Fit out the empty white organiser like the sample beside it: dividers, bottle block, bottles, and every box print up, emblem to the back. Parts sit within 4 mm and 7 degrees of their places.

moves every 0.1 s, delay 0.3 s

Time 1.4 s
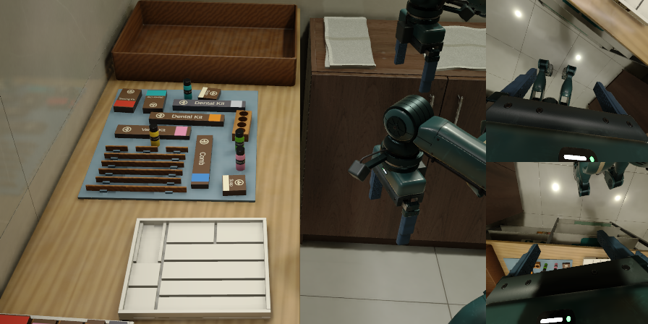C538 R588662522499600500522500403110e647643552 L566690442500600500477500597110e619648390

hold
R500498500 L500498500
R500493500e500493500 L500493500e500493500
R500486500e500485501 L500485500e500484500
R500480500e500480500 L500479500e500479500
R500475500e499478498 L500475500e500479501
R500475500e499478498 L500476500e500479501
R500477500e499479499 L500478500e500479501
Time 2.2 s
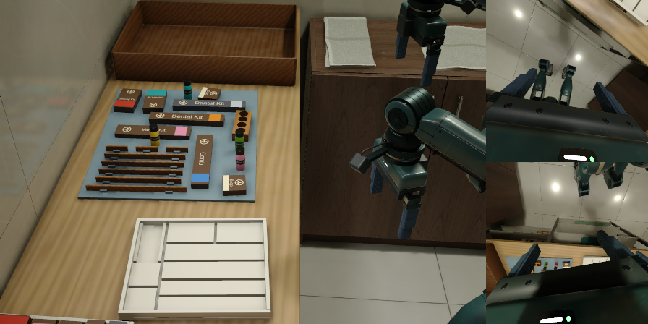C538 R588656522499600500522500403110e647637552 L566684442500600500477500597110e619643390

R500480500e500480500 L500480500e500480500
R500481500e500480500 L500480500e500480500
R500482500e500481500 L500482500e500481500
R500480500e500481500 L500481500e500481500
R500481500e500481500 L500481500e500481500
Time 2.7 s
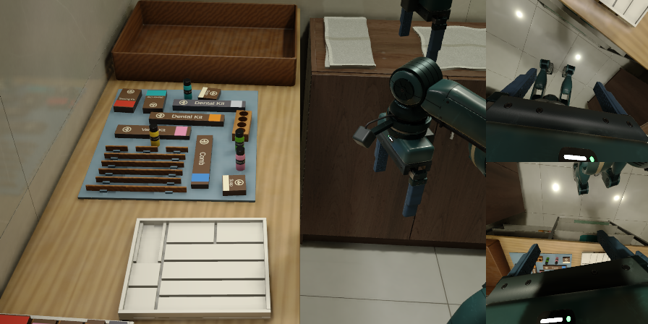C538 R588644522499600500522500403110e647626551 L566671442500600500477500597110e619631391

R500482500e500481500 L500481500e500481500
R500482500e500481501 L500482500e500481499
R500486500e501482503 L500486500e499481498
R500493500e502488503 L500493500e499487498
hold
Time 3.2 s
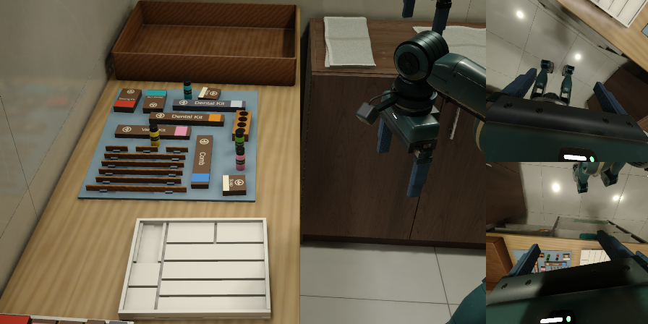C538 R588633522499600500522500403110e647615551 L566660442500600500477500597110e619620391

hold
R500499500
hold
hold
B502499503
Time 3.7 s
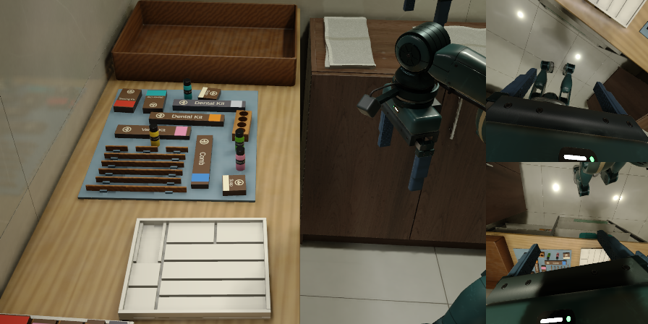C538 R588631522499600500522500403110e647612552 L566659442500600500477500597110e619617390

B507496512
B515492525
B522489537
B528486547
B533484556
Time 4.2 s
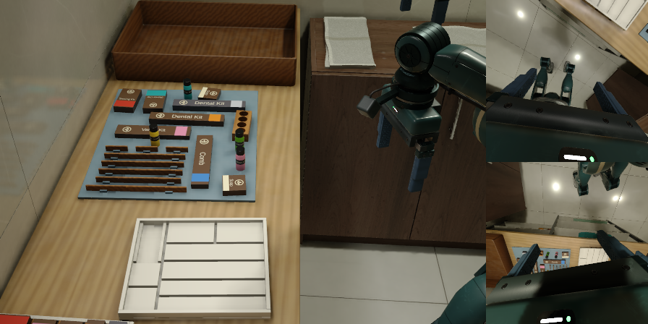C538 R583631519499600500526500403110e640612552 L563658439500600500473500596110e618617389

B538482564
B542480569
B544479573
B545479575
B544480574
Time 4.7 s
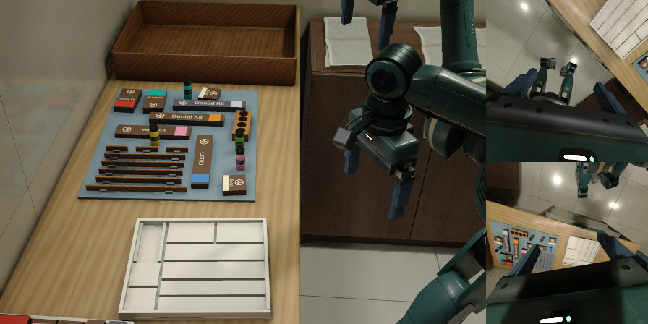C538 R549631502499600500547500412110e598612546 L548659419500600500452500588110e612617383

B542480571
B540481567
B536483560
B531485552
B525488542
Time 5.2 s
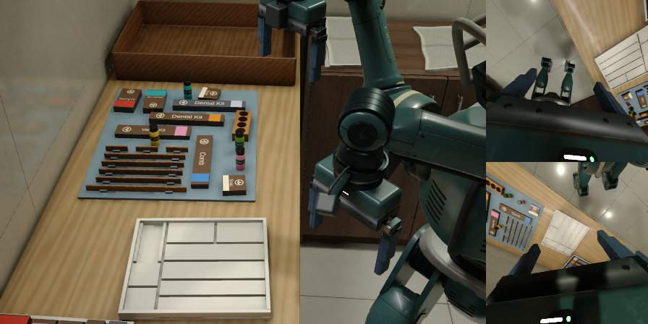C538 R514631470499600500570500428110e549612527 L536659390500600500430500571110e608617373

B518491531
B511494519
B504497508
hold
hold
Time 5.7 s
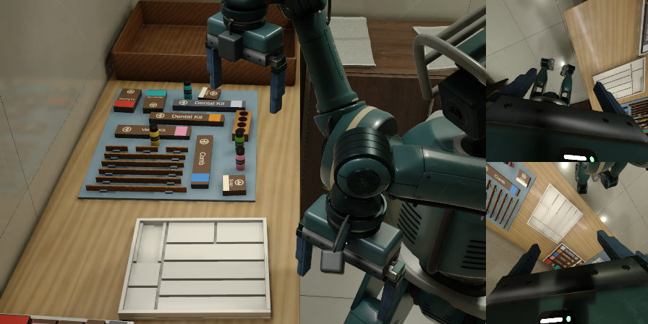C538 R499631450500600500580500439110e525612511 L533659374500600501420500560110e607617368

hold
hold
B499500500
B494496500
B485490500
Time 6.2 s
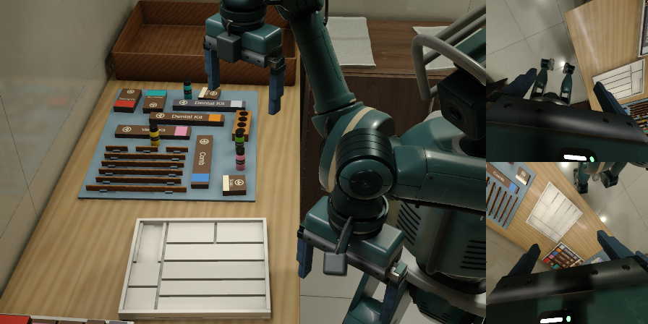C538 R499631450499600500580500440110e525612511 L533659374500600500420500560110e607617368

B475484500
B465478500
B457473500
B452469499
B449468499
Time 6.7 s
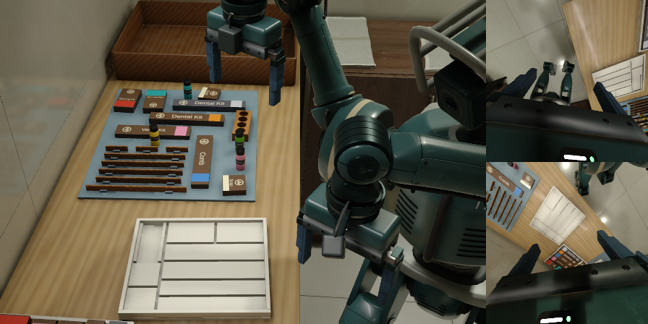C538 R500631462499600500580500440110e526612523 L534659386500600501420500560110e608617380

B448467500
B449468500
B454470500
B459474499
B467479499
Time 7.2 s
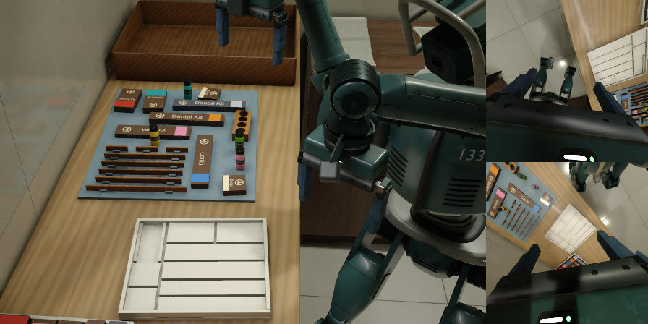C538 R503631496499600499580500439110e529612556 L537659420500600500420500560110e611617414

B477485500
B487492500
hold
hold
hold
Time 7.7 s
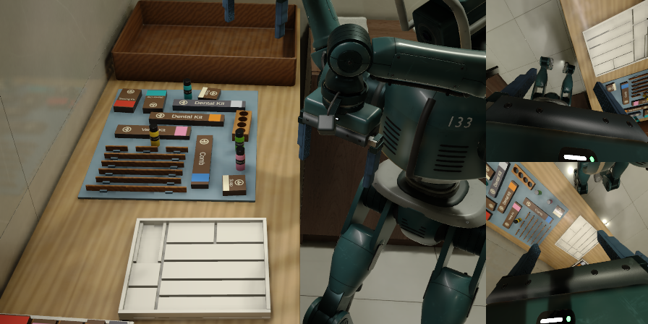C538 R505631516499600499579500439110e531612576 L538658440500600500420500560110e612617433

hold
hold
hold
hold
hold
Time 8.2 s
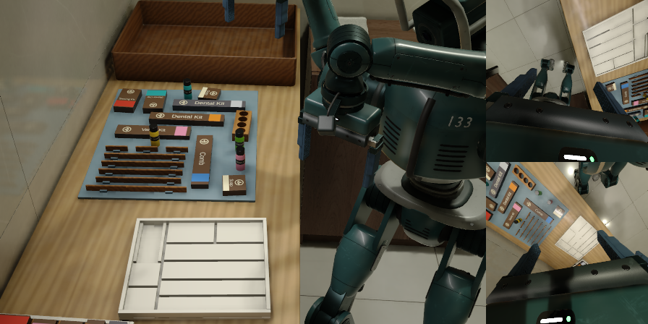C538 R505631515499600499579500439110e531612576 L538659439500600500420500560110e612617433

R497500503499501500500
R493501507498504500500
R488502512497507500500
R482504518496510500500
R476507524495513500500e497514519
R472510528494515499500e497518522
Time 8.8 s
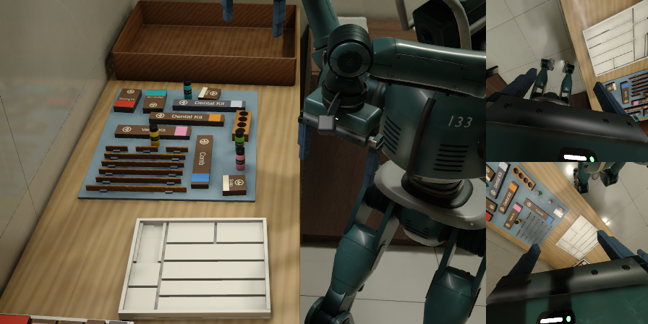C538 R503631517499600497577499436110e530614578 L538659439500600500420500560110e612617433

R470515531493517498500e494523524
R467521533493518497500e492528524
R466527534493518496500
R465534533494519495500
R465541529495519494500e485537519
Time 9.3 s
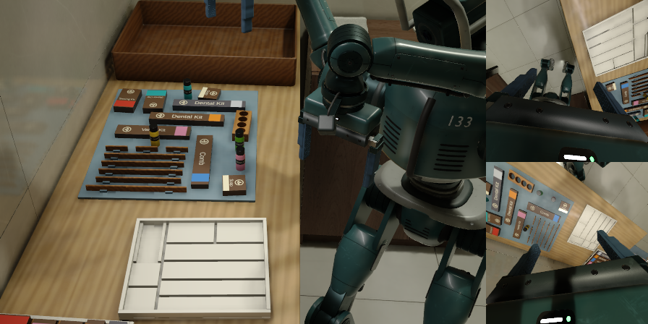C538 R488638532500599486556488418110e527625591 L538659439500600500420500560110e612617433

R466547524496518493500e482541516
R467552517498516492500e479542510
R470555508499514492500e478540504
R473556499501512493500e477539499
R476554491503510494500e476537494
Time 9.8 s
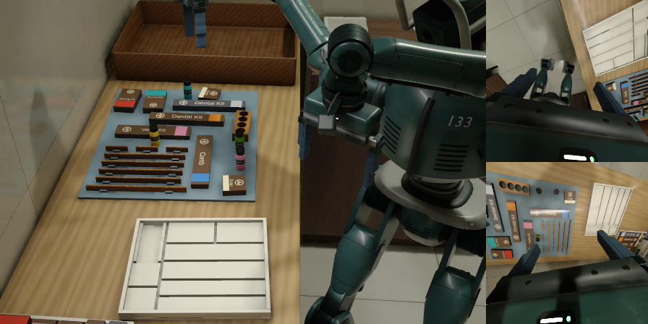C538 R469660548505597474523474406110e518647600 L538659439500600500420500560110e612617433

R478551484504508494500e474534488
R481546478505506496500e474530484
R484541474507505498500e475525481
R486534472508503500500e478519480
R487528471507502502500e480512479
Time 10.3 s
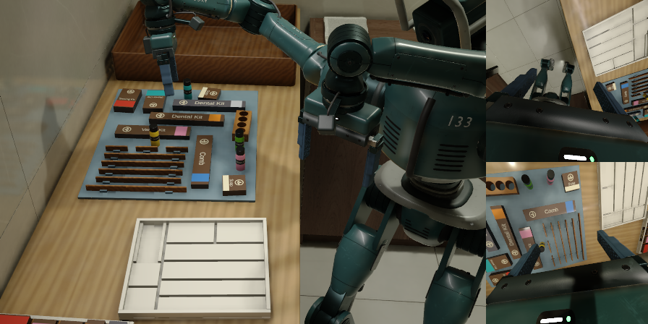C538 R455690544513596476500476403110e504667596 L538659439500600500420500560110e612617433

R489522472507501503500e482508479
R491516474507501504500
R492512477507500505500
R493508480506500505500
R494505483505500505500e491498486 Le500500499
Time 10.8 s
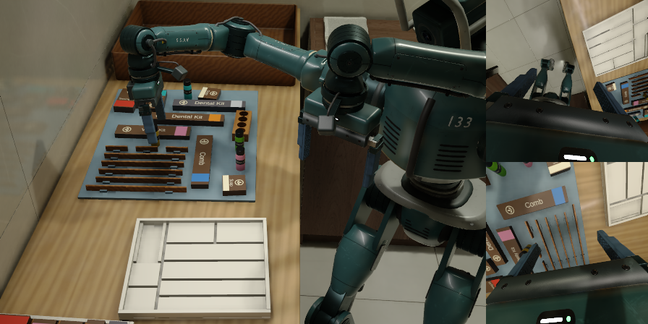C538 R448706528510599489496490401110e493674584 L538659439500600500420500560110e612617433

R495503487503500504500
R495501490502500504500
R498501494502500502500
hold
hold
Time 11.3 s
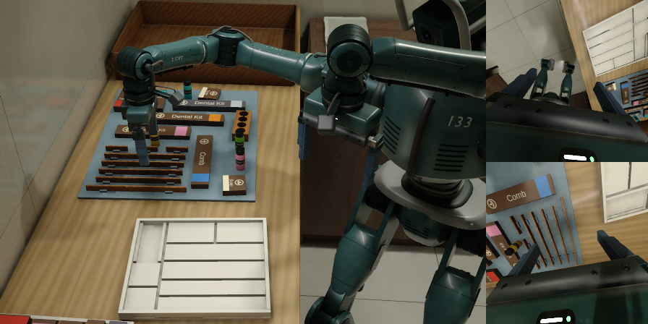C538 R445709518501600499496499400110e488674576 L538659439500600500420500560110e612617433

hold
R500502500
R499505500499500500460
R500512500500500500460
R500520500500500500460
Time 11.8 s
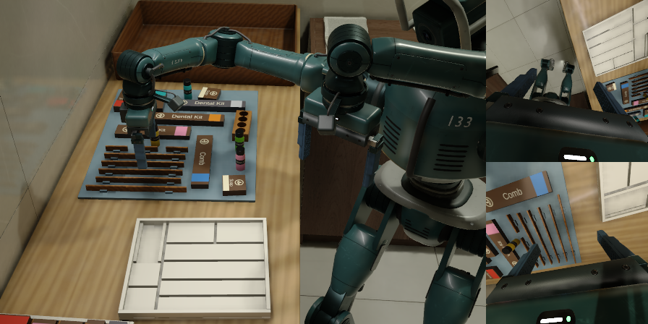C538 R444709517500600500496500400110e488674576 L538659439500600500420500560110e612617433

R500528500500500500460
R500531500500500500460
R500528500500500500460
R500523500500500500460
R500515500500500500460
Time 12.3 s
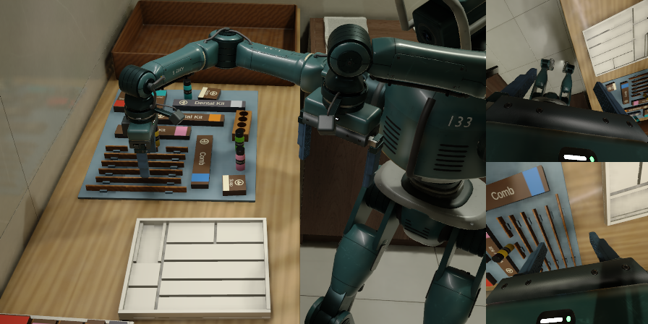C538 R444722517500600500496500400073e489675578 L538659439500600500420500560110e612617433

R500507500500500500464
hold
hold
R500500500
hold
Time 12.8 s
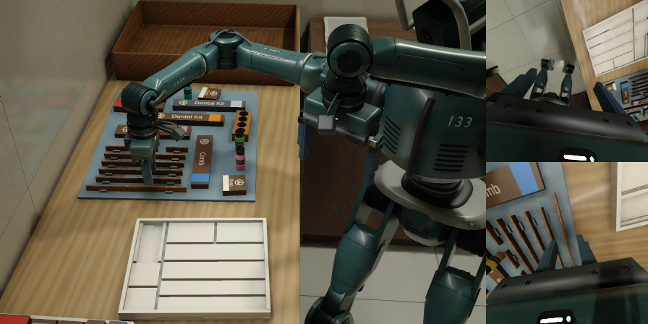C538 R444729517500600500497500400028e489676578 L538659439500600500420500560110e612617433

hold
R500502500
R501504501
R501509502500499501500
R502514503
R501517503
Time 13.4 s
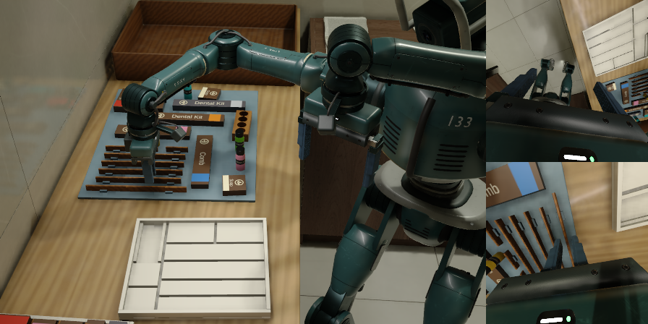C538 R444730518500600500497500400019e489676578 L538659439500600500420500560110e612617433

R500516501
R500511500
R500506500
R500502500
hold
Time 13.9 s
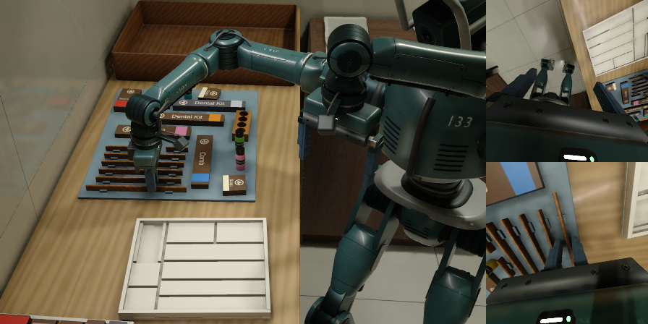C538 R445738519499600500498500400019e490676579 L538659439500600500420500560110e612617433

R500500500500500500481
hold
hold
hold
hold
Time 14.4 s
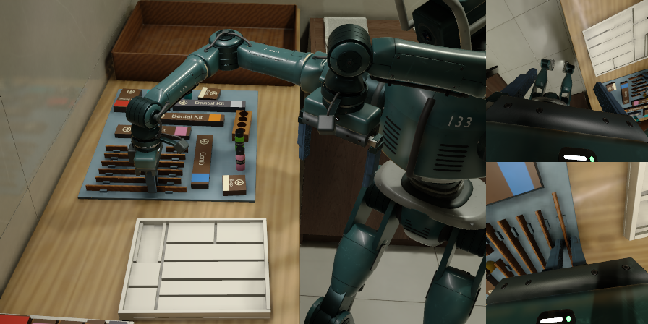C538 R445738519499600500498500400007e490676579 L538659439500600500420500560110e612617433

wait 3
R500496500
R500491499
R500481498500501500500
R501473495500503500500
R503477485500509500500
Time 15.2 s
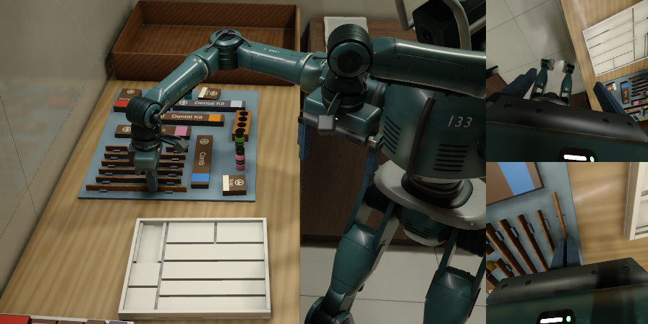C538 R445737519499600500497500400004e490676579 L538659439500600500420500560110e612617433

R505484473500516501500
R506492461500524501500e487498473 Le500500500
R508497451500531501500e484497464
R509499446500534501500
R509501446500534500500
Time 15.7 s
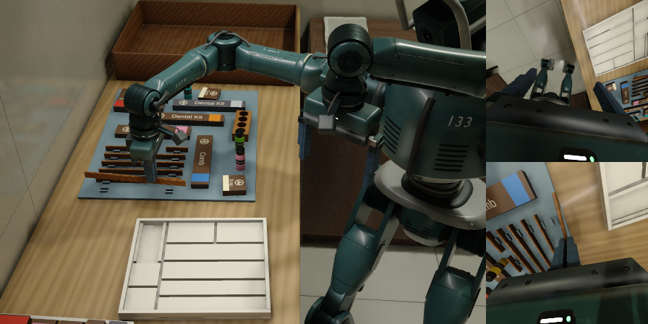C538 R446726510498600500479500402004e486676572 L538659439500600500420500560110e612617433

R509500445500535500500
R509500445500535501500
R509500445500535501500
R510500445500535500500
R509500449501532500500
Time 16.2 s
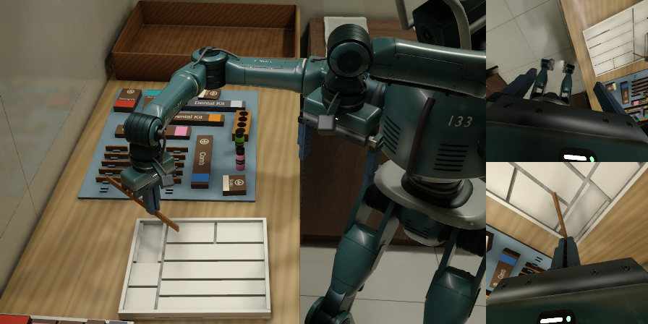C538 R451726479498600502424499435004e479676546 L538659439500600500420500560110e612617433

R508501454501529500500
R506507466500522501500
R503513479500513501500
R501513491500506500500
R500509498
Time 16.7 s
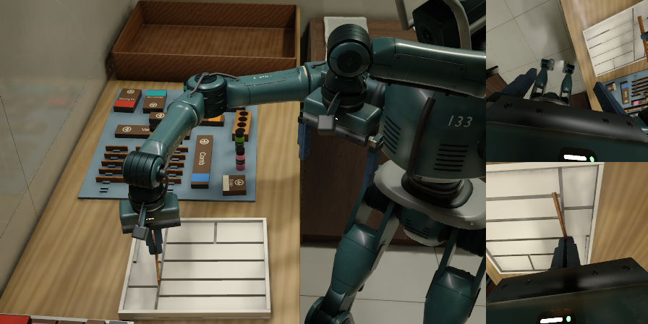C538 R456726452499600504400500490004e481676519 L538659439500600500420500560110e612617433

R500504500499501500500
hold
hold
hold
hold
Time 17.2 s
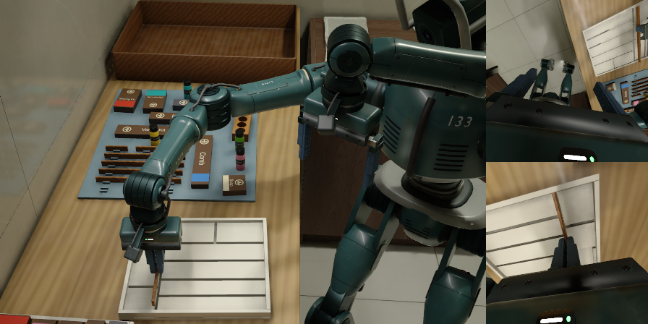C538 R456731448499600503400499500004e482678517 L538659439500600500420500560110e612617433

R501503501501499500500
R502505501
R501506501501500500500
R500505500
R500505499
R500504499
R500504499
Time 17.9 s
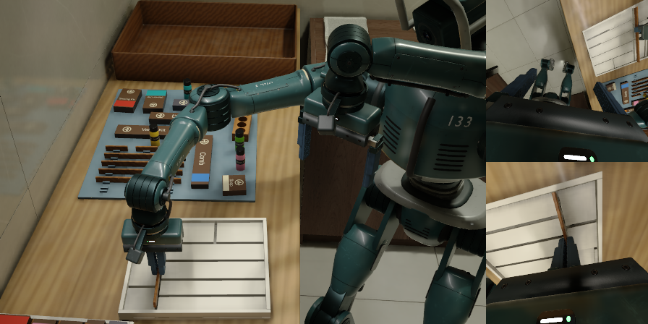C538 R457733448499600505400499499004e482679517 L538659439500600500420500560110e612617433

R500505499499500500500
R500507500498500500500
R500507501498500500500
R500505501498500500500
R500503500498500500500
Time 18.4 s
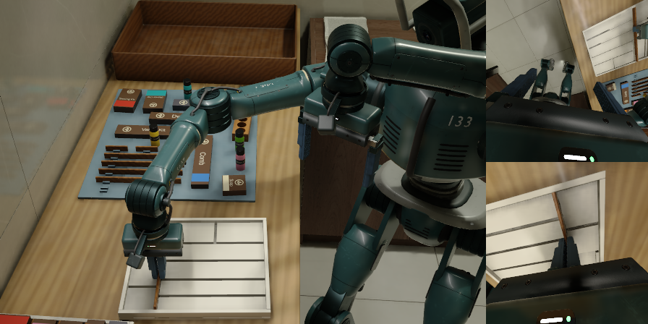C538 R457736448499600504400499499004e482680517 L538659439500600500420500560110e612617433

R500502500
hold
hold
R500501501500500500512
hold
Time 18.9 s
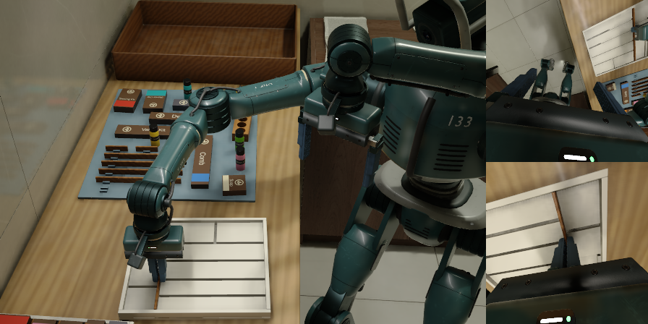C538 R457738448499600500400499499004e482681519 L538659439500600500420500560110e612617433

hold
hold
hold
hold
R500496499
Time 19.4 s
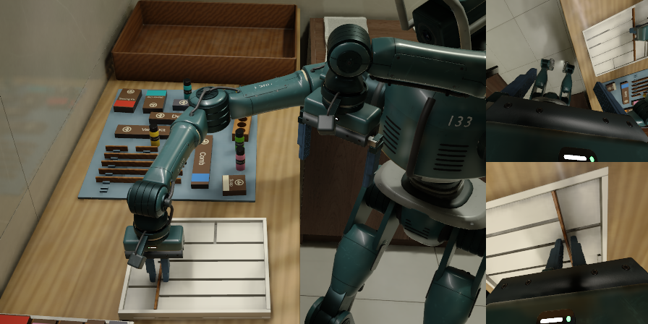C538 R457738448499600500400499499016e482681519 L538659439500600500420500560110e612617433

R500490500
R499480501500501500500
R498474505500503500503e498486505
R495476514500508500500
R491483526501514500500
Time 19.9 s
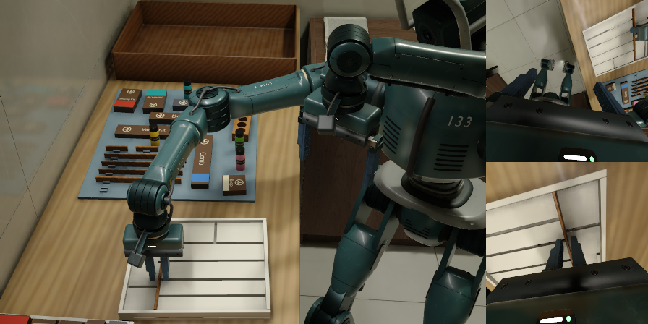C538 R457735448499600500400499499016e481679519 L538659439500600500420500560110e612617433

R486491538500522500500
R483497547500528500500
R481500551500529500500
R481500552500530500500
R481500552500531500500
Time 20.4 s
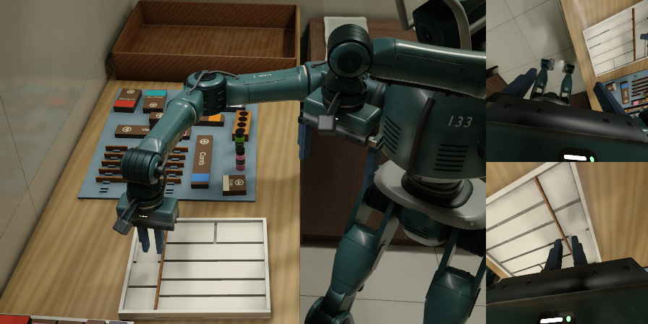C538 R452725462499600500404499527019e479676535 L538659439500600500420500560110e612617433

R481500552500531500500
R481501553500531500500
R481501552501530500500
R481500552501530500500
R481500552500530500500
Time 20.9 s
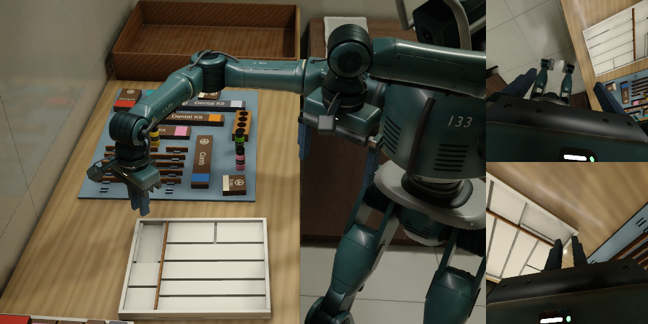C538 R441725491499600500435499576019e481676558 L538659439500600500420500560110e612617433

R482500549500529500500
R484500544500526500500
R488502532500519500500
R493505519500511500500
R497507509501505500500
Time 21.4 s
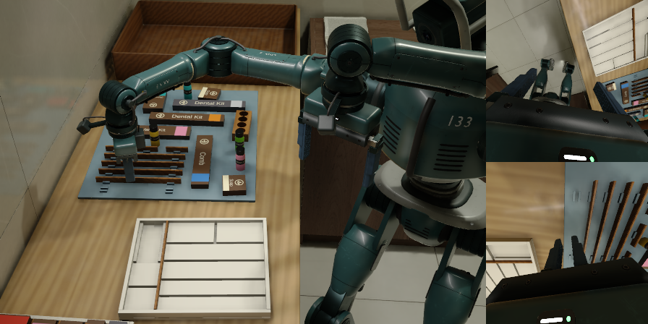C538 R431726520499600501487499599019e486676572 L538659439500600500420500560110e612617433

R499507503
hold
R500501500500500500500
hold
hold
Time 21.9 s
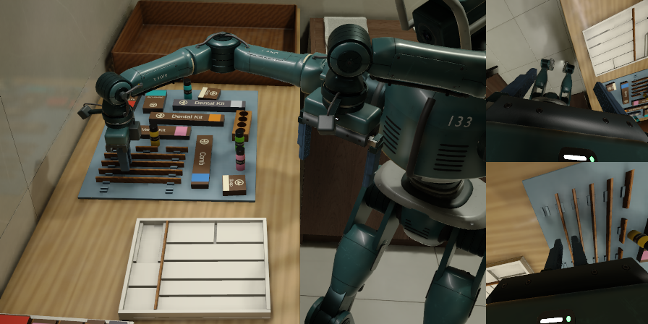C538 R428728527499600501502499600019e487676574 L538659439500600500420500560110e612617433

hold
R500502500
R500505499
R499510499
R499515499
R500517499
R500516499
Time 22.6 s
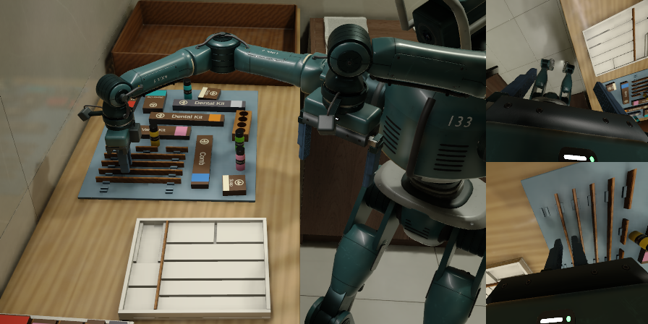C538 R428730527499600501502499600019e487676574 L538659439500600500420500560110e612617433

R500512500
R500506500
R500502500
hold
R500500500500500500481
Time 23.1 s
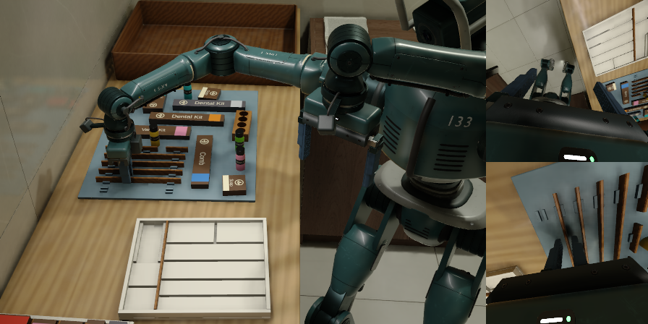C538 R428738527499600501502499600019e487677574 L538659439500600500420500560110e612617433

hold
hold
hold
hold
hold
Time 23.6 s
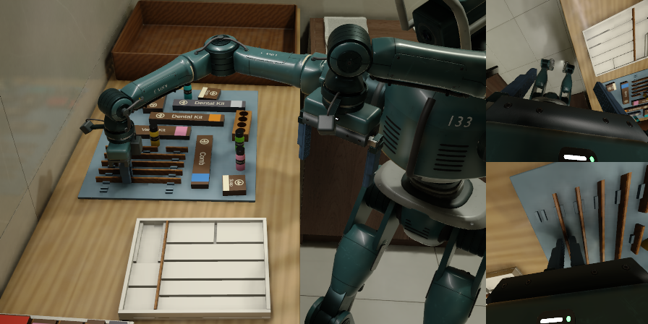C538 R428738527499600501502499600005e487677574 L538659439500600500420500560110e612617433

hold
hold
R500497500
R500492500
R501482499
R502474497
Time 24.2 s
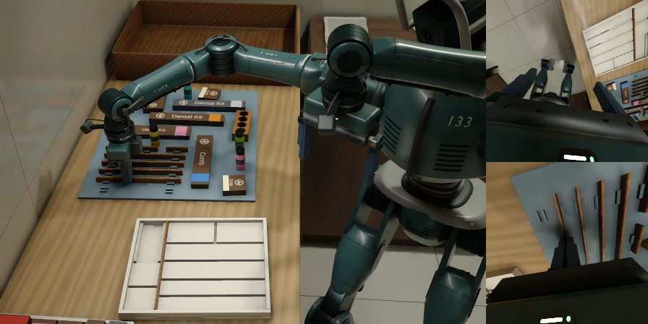C538 R428738527499600501502499600004e487677574 L538659439500600500420500560110e612617433

R506476489
R511482480
R517490468500499499500
R523496459e493498486
R526500455e492498482
